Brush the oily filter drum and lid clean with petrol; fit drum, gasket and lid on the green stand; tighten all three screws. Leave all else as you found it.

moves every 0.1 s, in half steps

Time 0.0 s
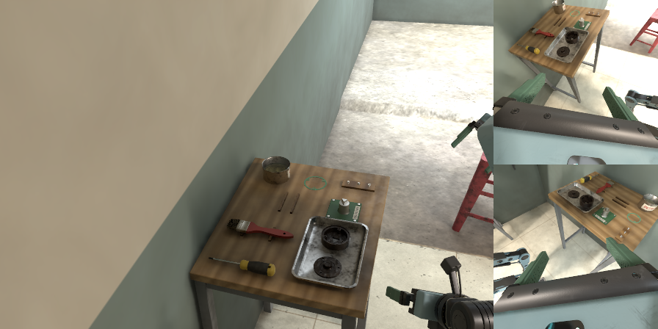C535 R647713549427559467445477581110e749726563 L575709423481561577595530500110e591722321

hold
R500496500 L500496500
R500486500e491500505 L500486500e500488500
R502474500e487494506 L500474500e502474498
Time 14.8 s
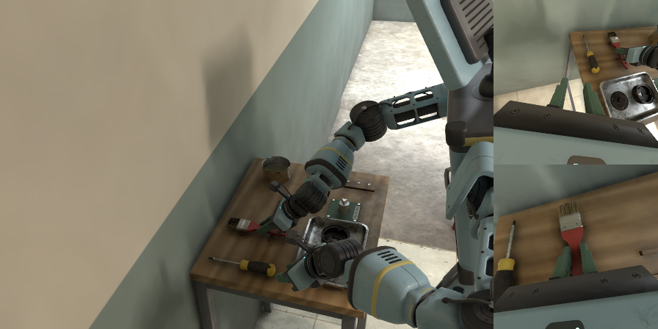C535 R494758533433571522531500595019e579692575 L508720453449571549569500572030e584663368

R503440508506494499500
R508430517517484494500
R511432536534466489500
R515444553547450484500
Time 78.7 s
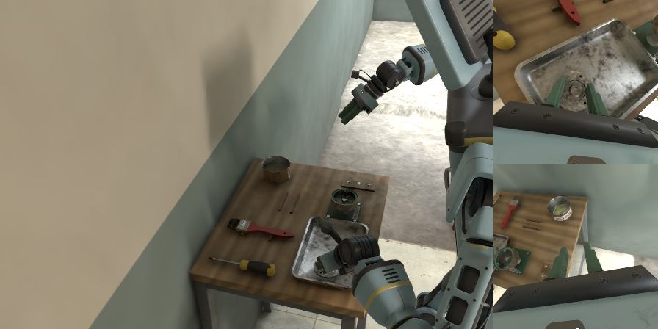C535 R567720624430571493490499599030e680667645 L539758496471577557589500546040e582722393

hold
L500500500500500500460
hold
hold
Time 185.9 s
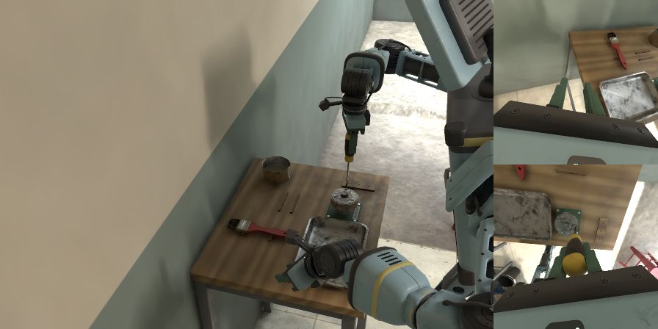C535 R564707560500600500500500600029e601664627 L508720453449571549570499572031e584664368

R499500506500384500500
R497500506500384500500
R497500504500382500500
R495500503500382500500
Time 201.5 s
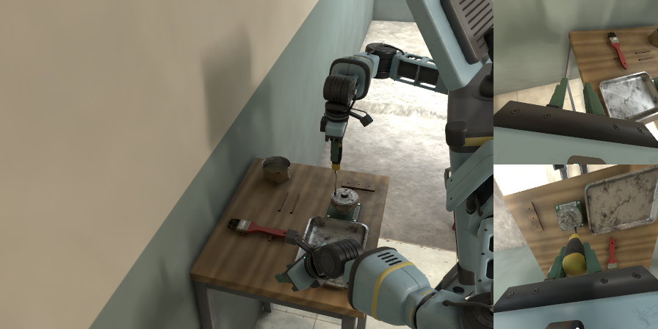C535 R551708552500600500470500405029e593662617 L508720453449571549570499572031e584665368

R502502502500546500500
R503502505500592500500
R504502503500610500500
R506502503500610500500e503490505
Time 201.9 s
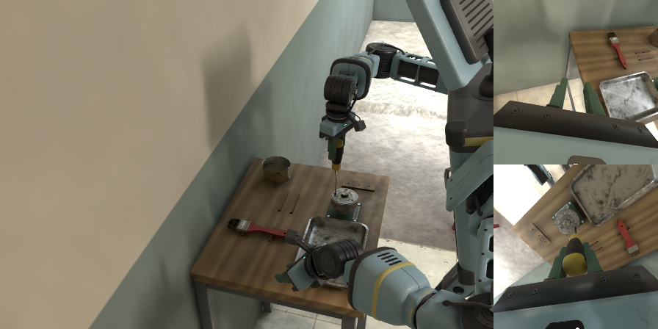C535 R552709552500600500425500433029e593662617 L508720453449571549570499572031e584665368

R506502501498612500500
R506502501498612500500
R504502499498612498500
R504502499498612498500
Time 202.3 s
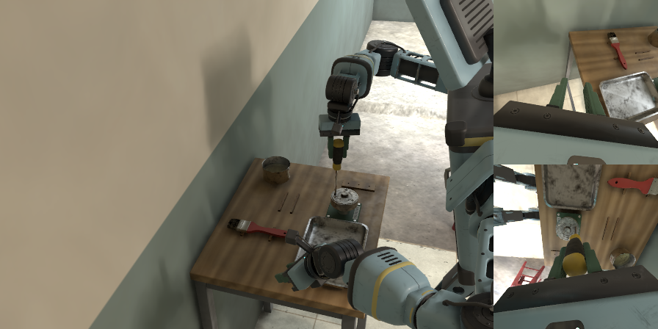C535 R553709553500600500401500511029e594661618 L508720453449571549570499572031e584665368

R505502497500612500500
R505502495500612500500e500488498
R503502494500610500500
R503502494500612500500
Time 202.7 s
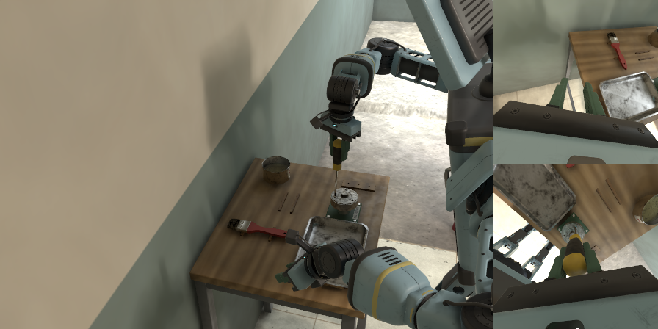C535 R554709552500600500441500580029e594659618 L508720453449571549570499572031e584664368

R501502494498612500500
R499502496498612500500
R499502496500614500500
R497502493500612500500
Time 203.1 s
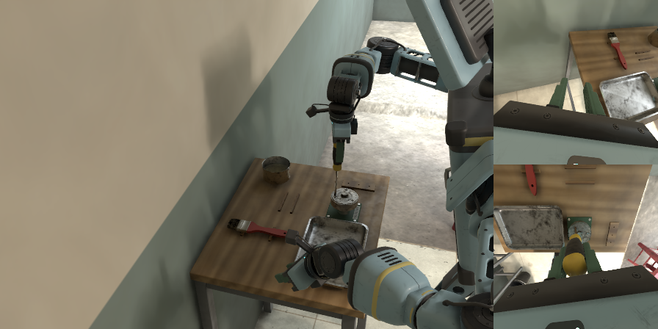C535 R554709551500600500509500600029e593658617 L508720453449571549570499572031e584665368

R497502495500612500500e499488496
R494502497500612500500
R494502497500612500500
R496502499500604500500
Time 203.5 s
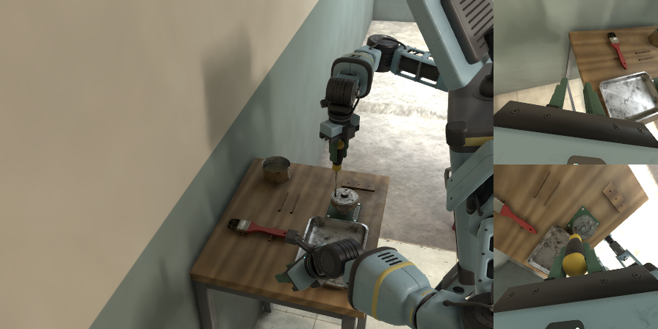C535 R553709550500600500580500559029e593656616 L508720453449571549570499572031e584665368

R498502500500566500500
hold
hold
hold
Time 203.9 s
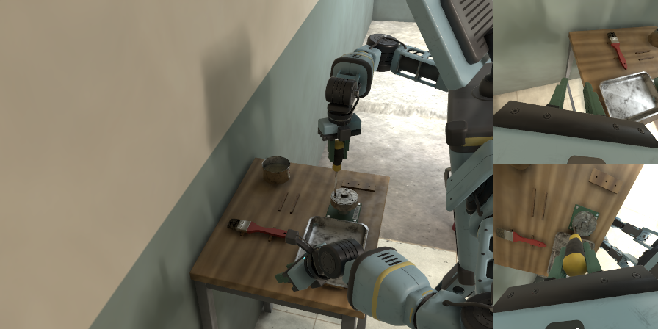C535 R552709550500600500597500524029e593655616 L508720453449571549570499572031e584665368

R500494500
R500490500500492500500
R502490500500452500500
R504494501500408500500
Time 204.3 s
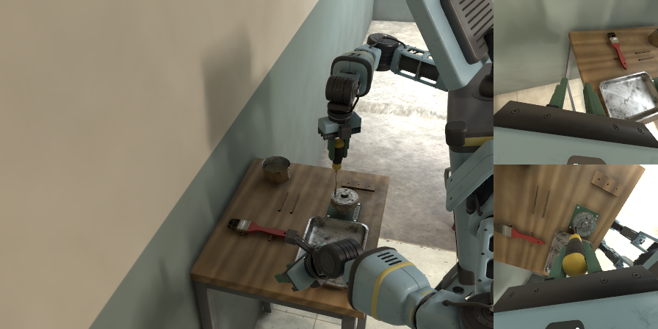C535 R553707550500600500595500530029e593655616 L508720453449571549570499572031e584665368

R506498503502386500500e501504504
R503500505502382500500
R503500505500384500500
R503500505500384500500
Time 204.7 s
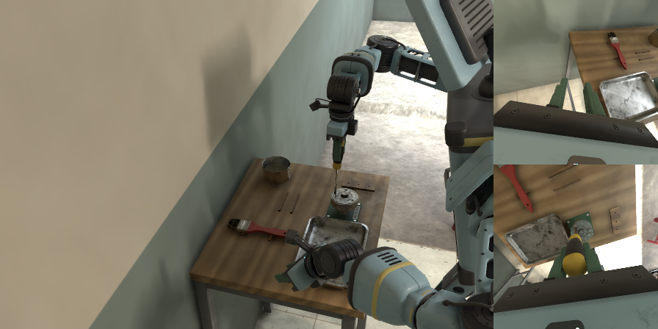C535 R554707551500600500532500595029e593657617 L508720453449571549570499572031e584664368

R501500506500382500500
R499500506500382500500e503504505
R497500506500382500500
R497500504500384500500
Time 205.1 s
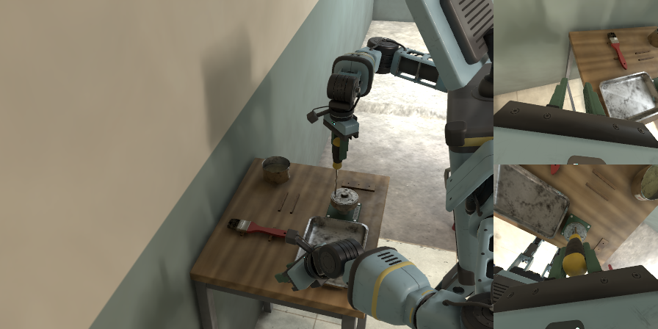C535 R554707552500600500448500586029e594658618 L508720453449571549570499572031e584664368

R497500504500384500500
R497500504500382500500
R495498503500382500500e500502500
R494500501500382500500
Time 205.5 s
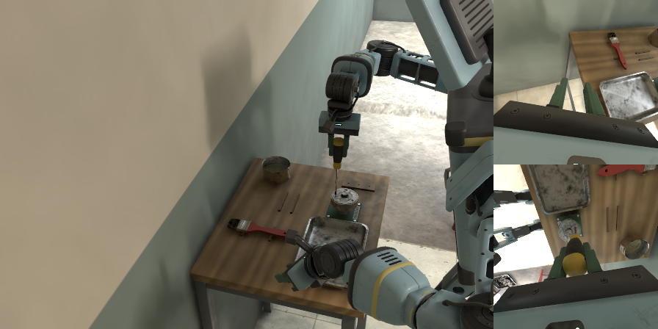C535 R553707553500600500401500516029e594660618 L508720453449571549570499572031e584664368

R494500499500384500500
R496500499502382500500
R496500499502382500500
R494500497500384500500e497500495
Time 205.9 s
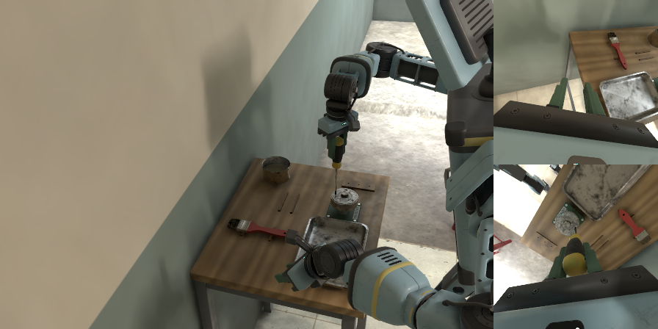C535 R552707553500600500425500434029e593662617 L508720453449571549570499572031e584664368

R495500495500382500500
R497498495500382500500
R499500494500382500500
R499504494500390500500
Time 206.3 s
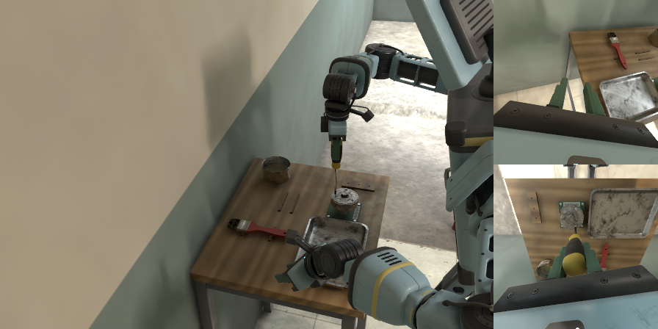C535 R551707552500600500491500400029e592663616 L508720453449571549570499572031e584665368

R501508496502432500500
R500510500500484500500
R501508504500544500500
R501504506500592500500
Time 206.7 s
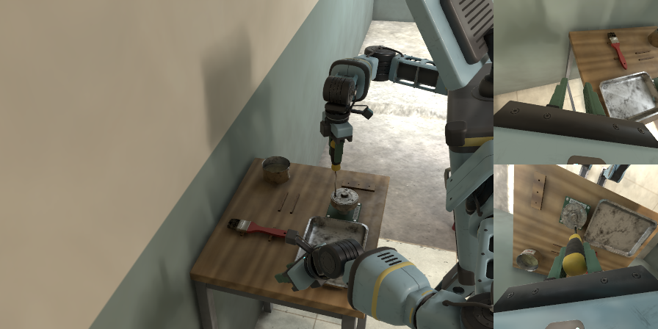C535 R551709551500600500518500402029e592664616 L508720453449571549570499572031e584664368

R501502506500614500500e503492505
R503502505500618500500
R503502505500618500500
R503502505500618500500
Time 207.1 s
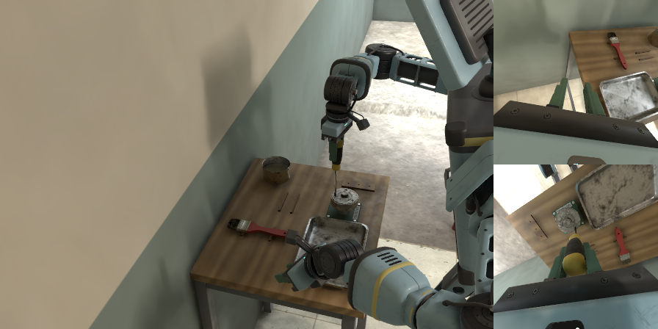C535 R551709552500600500438500422029e593663617 L508720453450571549570499572031e584665368

R506502503498618500500
R506502501498616500500
R506502501500616500500e504490503
R506502499500618500500
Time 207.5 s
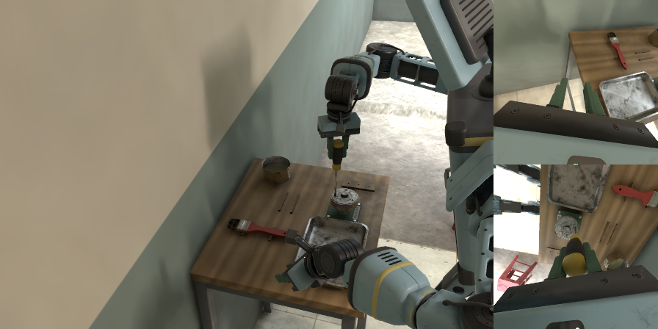C535 R552709553500600500401500487029e593662618 L508720453449571549570499572031e584664368

R505502497498618500500
R505502497498618500500
R503502496498616500500
R503502494500616500500
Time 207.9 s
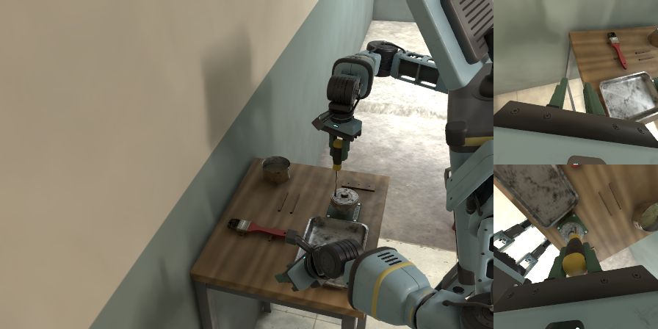C535 R554709552500600500426500567029e594661618 L508720453450571549570499572031e584665368

R501502494500618500500e498490498
R501502494500618500500
R499502494498618500500
R497502495500616500500
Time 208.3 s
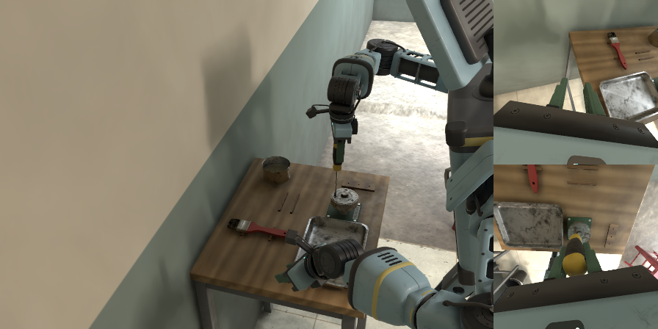C535 R554709551500600500515500599029e593659617 L508720453449571549570499572031e584665368

R497502495500616500500
R495502495500618500500
R494502497500618500500e499488496
R494502499500610500500
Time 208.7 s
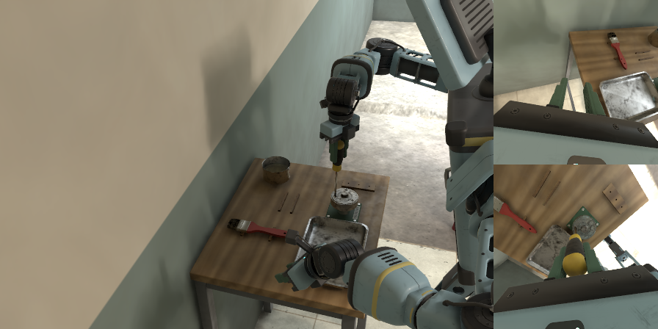C535 R553709550500600500586500552029e593658616 L508720453449571549570499572031e584665368

R496502499500568500500
R498502500500524500500
R500502500
hold
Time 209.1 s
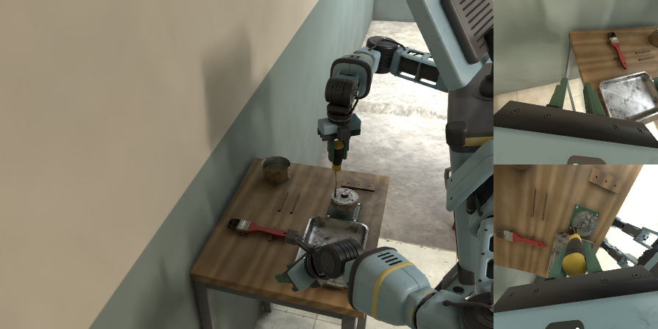C535 R552709550500600500597500523029e593657616 L508720453449571549570499572031e584665368

hold
R500496500
R500490500500492500500
R502488500500452500500
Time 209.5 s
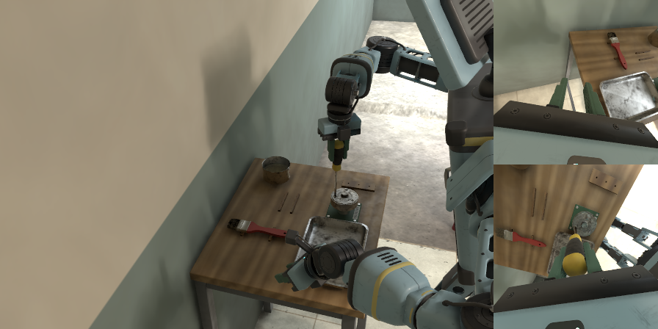C535 R552708550500600500597500525029e593657616 L508720453450571549570499572031e584665368

R504494501500406500500
R506500503502386500500
R505500505502384500500
R503500505500384500500e503504505
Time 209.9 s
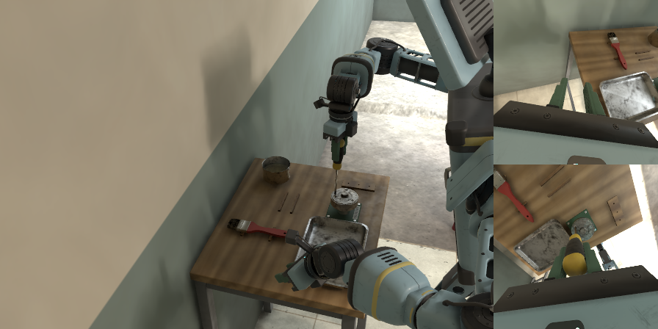C535 R553707551500600500552500585029e593658617 L508720453449571549570499572031e584665368

R501500504500384500500
R501498504500384500500
R501500506500384500500
R499500506500382500500
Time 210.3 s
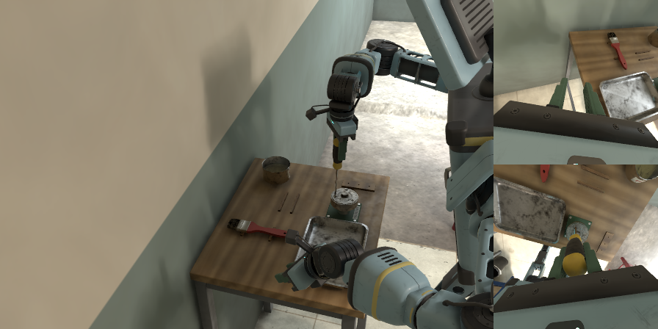C535 R554707552500600500469500595029e593660618 L508720453449571549570499572031e584665368

R497500506500382500500
R495500503500384500500e500502502
R495500503500382500500
R495500503500382500500
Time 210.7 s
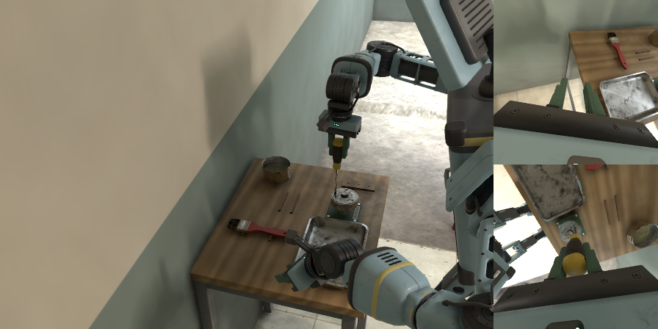C535 R553707552500600500412500547029e593661618 L508720453450571549570499572031e584665368

R496498501500382500500
R496500499502382500500
R494500499502382500500e499500496
R494500497500384500500
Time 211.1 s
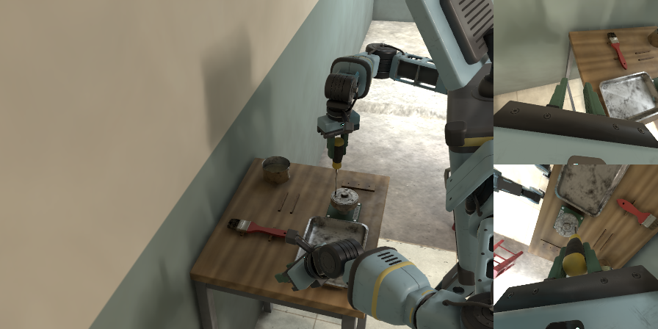C535 R552707553500600501412500452029e593663617 L508720453449571550570499572031e584665368

R494500497500384500500
R496502497500384500500
R497498495500382500500
R499500494502382500500
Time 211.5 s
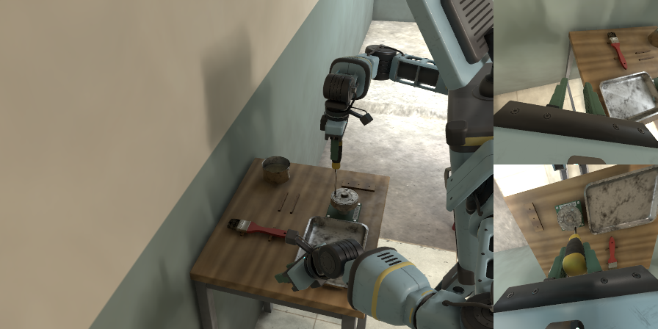C535 R551707552500600500469500405029e592664617 L508720453450571549570499572031e584665368

R499504494502390500500
R501508496500430500500
R500510500500484500500
R499506504500544500500e501496504
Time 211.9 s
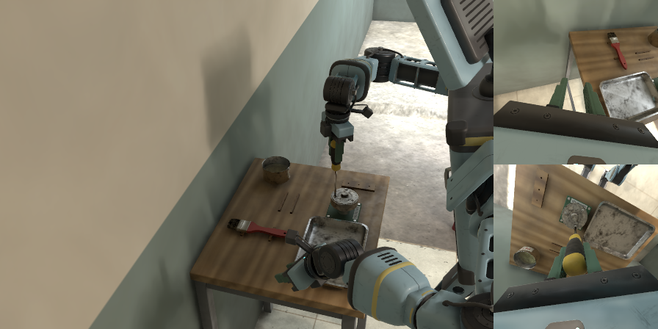C535 R551709551500600500530500405029e592665616 L508720453449571549570499572031e584665368

R501502504500592500500
R501502506500614500500
R503502505500618500500
R503502505500618500500
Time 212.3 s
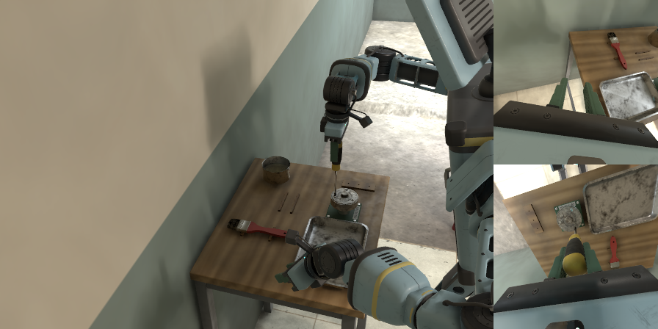C535 R551709552500600500466500406029e592664617 L508720453449571549570499572031e584664368

R505502505500616500500
R506502503498616500500e505494505
R506502501498618500500
R506502499500618500500
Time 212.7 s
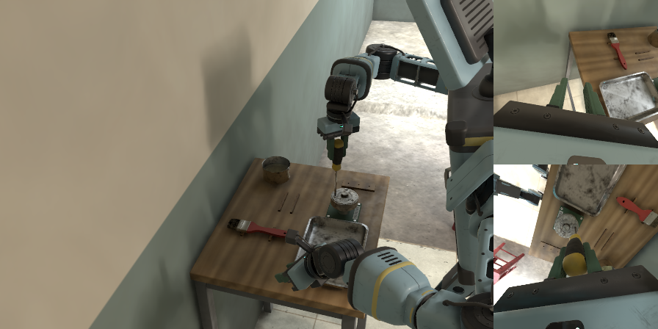C535 R552709553500600500406500465029e593663618 L508720453449571550570499572031e584664368

R506502499500618500500
R504502499498616500500
R505502497498618500500
R503502496498618500500e500492500
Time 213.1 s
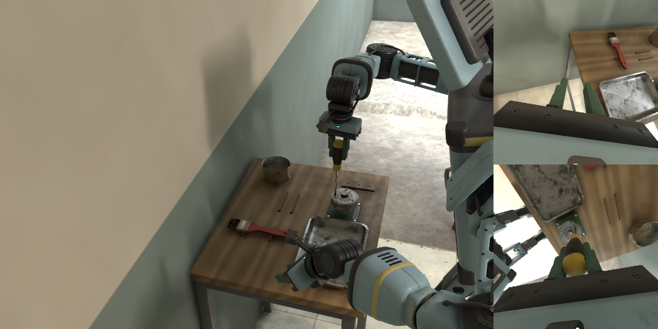C535 R553709552500600500413500550029e593663618 L508720453450571549570499572031e584665368

R503502494500616500500
R501502494500616500500
R501502494500618500500
R499502496498618500500
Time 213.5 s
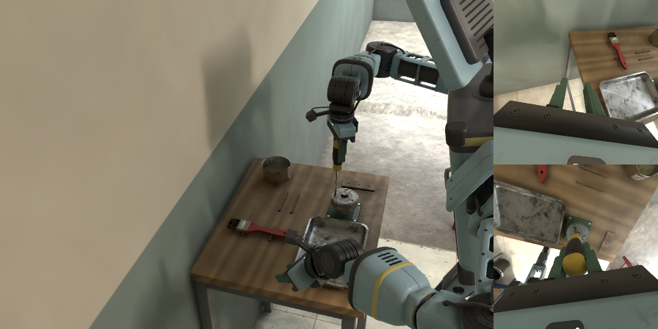C535 R554709551500600500482500598029e593661617 L508720453449571549570499572031e584665368

R497502495498618500500
R497502495500618500500e497490495
R495502495500616500500
R494502497500618500500
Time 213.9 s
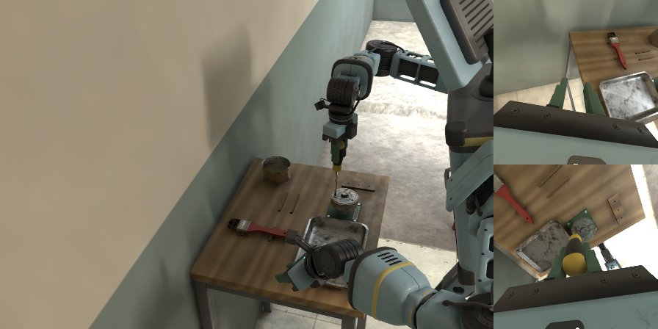C535 R553709550500600500572500569029e593660617 L508720453449571549570499572031e584665368

R494502497500610500500
R496502499500568500500
hold
R500502500500504500500
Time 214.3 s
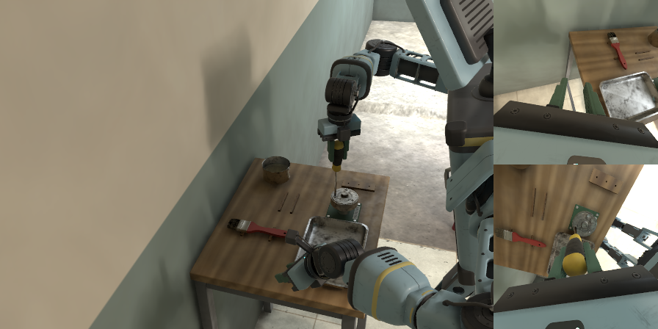C535 R552709550500600500597500524029e592659616 L508720453449571549570499572031e584664368

hold
hold
R500496500
R500490500500490500500
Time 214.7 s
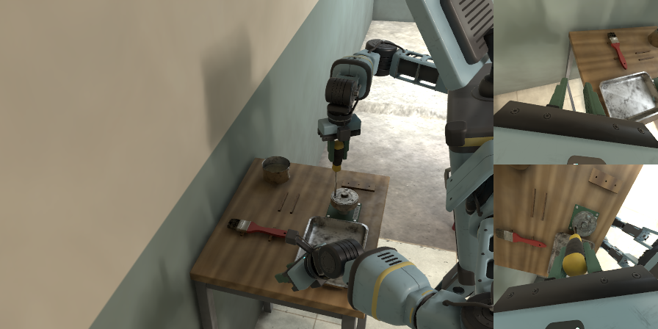C535 R552709550500600500597500523029e592659616 L508720453450571549570499572031e584665368

R502488500502450500500
R504494501502408500500
R506500503500388500500
R505500505500382500500e505504507
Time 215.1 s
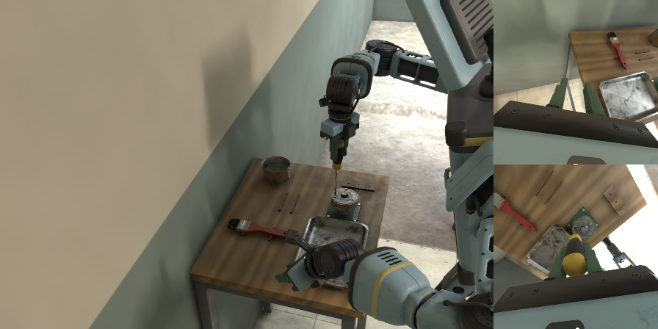C535 R553707550500600500577500564029e592660617 L508720453449571549570499572031e584664368

R503500505500382500500
R501500504500384500500
R501500504500384500500
R501498504500382500500
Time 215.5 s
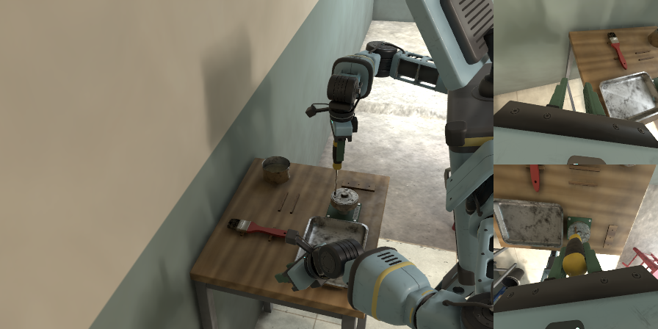C535 R554707551500600500490500599029e593661617 L508720453449571549570499572031e584664368

R499500506500382500500
R497500506500384500500e502500502
R495500505500384500500
R495500503500382500500
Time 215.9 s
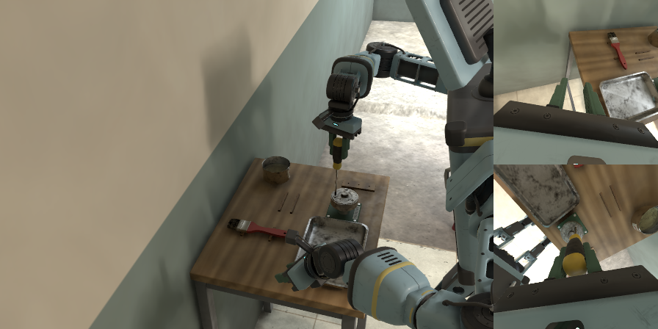C535 R553707552500600500424500565029e593662618 L508720453450571549570499572031e584664368

R496500501500382500500
R496500501502382500500
R494500501502382500500
R494500499500384500500e498500498
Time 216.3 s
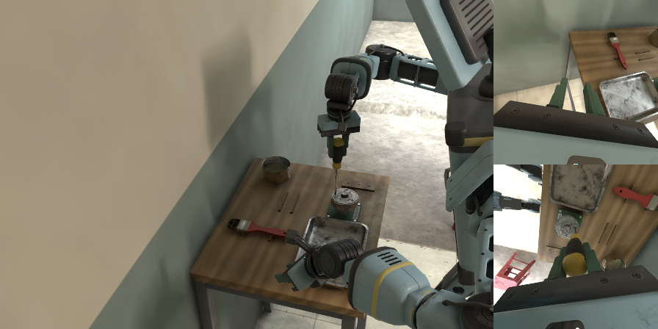C535 R552708553500600500404500472029e593664617 L508720453449571549570499572031e584664368

R496498497500384500500
R496498497500382500500
R497500495500382500500
R497500495500382500500
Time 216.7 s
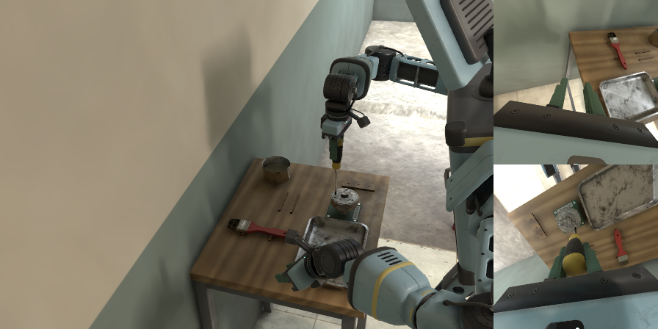C535 R551707552500600500450500413029e592664617 L508720453449571549570499572031e584664368

R497502495502384500500
R499504496502390500500
R501508496500432500500
R500510498500484500500
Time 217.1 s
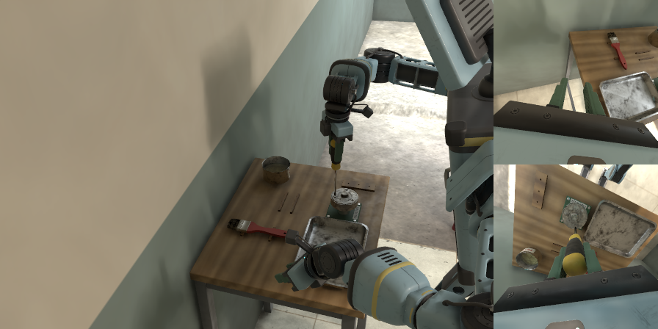C535 R551708551500600500528500404029e592666616 L508720453449571549570499572031e584664368

R500508502500544500500e502496502
R501502504500590500500e503492505
R501502506500614500500
R503502507500618500500
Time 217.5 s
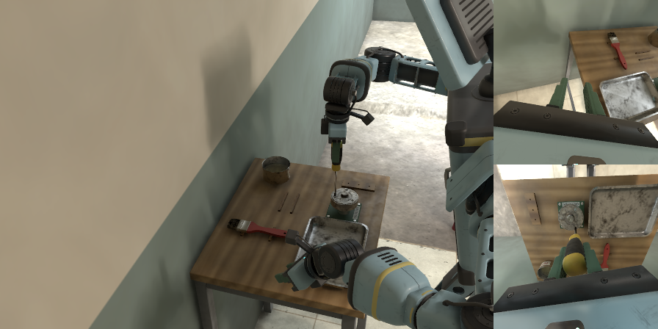C535 R551709552500600500477500403029e592665617 L508720453449571549570499572031e584665368

R503502505498618500500
R505502505500618500500
R506502503500618500500
R506502501500618500500
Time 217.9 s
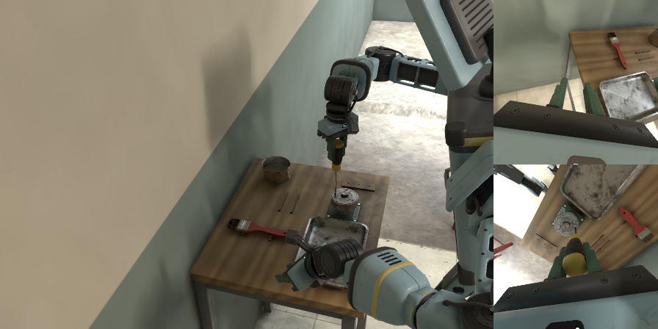C535 R552709553500600500410500456029e593665618 L508720453450571549570499572031e584665368

R506502501500616500500e504494503
R506502499498616500500
R504502499498618500500
R505502497498618500500
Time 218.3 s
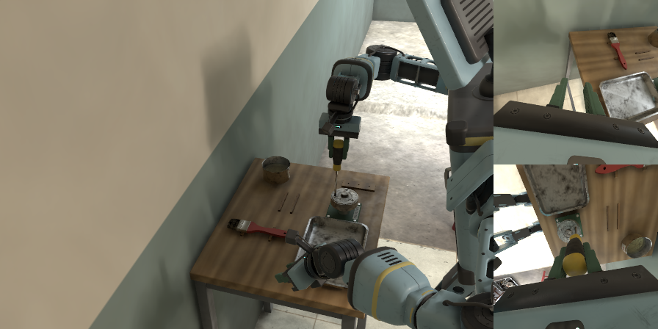C535 R553709553500600500409500540029e593664618 L508720453449571549570499572031e584665368

R503502494500616500500
R503502494500618500500
R501502494498618500500e498492500
R499502496498616500500
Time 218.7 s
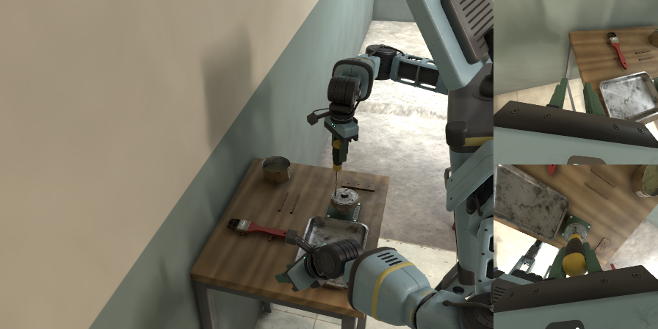C535 R554709551500600500472500596029e593663618 L508720453449571549570499572031e584665368

R499502494498618500500
R497502493500618500500
R497502495500618500500
R494502497500618500500
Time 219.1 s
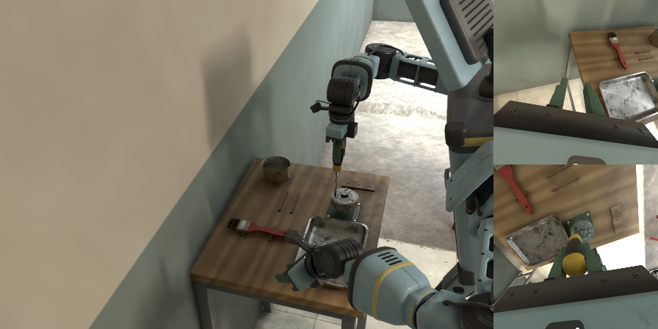C535 R553709550500600500555500583029e592662617 L508720453449571549570499572031e584664368

R494502497500618500500
R494502497500610500500
R496502499500568500500
R498502500500524500500
